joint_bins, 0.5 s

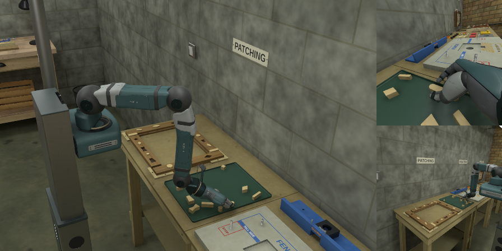R joints 37 79 105 -63 62, 521 -299 30, 75 11 -66, 14 -99 0, 17, tips 15 25 125, 15 69 126, 6 43 74. Torso joints 862. Base. Camera -255 -1377 1073, 42 78 -46, 88 -47 0

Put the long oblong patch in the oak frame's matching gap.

128 130 126 128 128 21 128 133 128 128 123 128 128 128 128 128 128 128 128
